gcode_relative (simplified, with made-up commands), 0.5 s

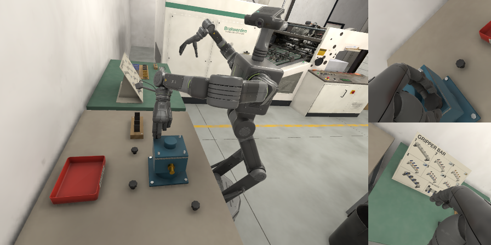R 333 -385 365, 0 0 -100, 100 0 0, 96, tips 15 -12 123, 21 106 124, 4 106 125, -13 107 122, -28 104 102. L 443 338 183, 0 0 -100, 10 -99 0, 23, tips 16 -27 125, 23 -66 125, 5 -65 125, -10 -43 56, -22 -42 51. Base. Camera 374 945 641, -5 -84 -54, -99 -2 13

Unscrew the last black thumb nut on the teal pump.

T1 G91 G1 X0.0 Y0.2 Z0.1
T2 G91 G1 X0.0 Y0.3 Z0.3 A0.2 B0.0 C10.0 S27.9
T2 M100 (thumb) -2.6 24.7 6.5
T2 M100 (index) 2.0 -15.5 3.8
T2 M100 (middle) 0.1 -13.1 4.0
